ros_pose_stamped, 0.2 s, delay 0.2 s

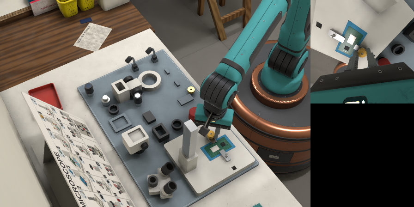R 654 222 54, 0 -1 -100, 70 -71 0, 25. Camera 1164 743 1183, -30 -51 -80, -85 53 -2
pose: {position: {x: 0.6544, y: 0.2215, z: 0.0535}, orientation: {x: 0.925, y: 0.381, z: -0.002, w: 0.002}}
gripper: {position: 0.0246}

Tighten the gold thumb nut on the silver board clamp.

pose: {position: {x: 0.6544, y: 0.2228, z: 0.0532}, orientation: {x: 0.924, y: 0.381, z: 0.001, w: 0.000}}
gripper: {position: 0.0367}
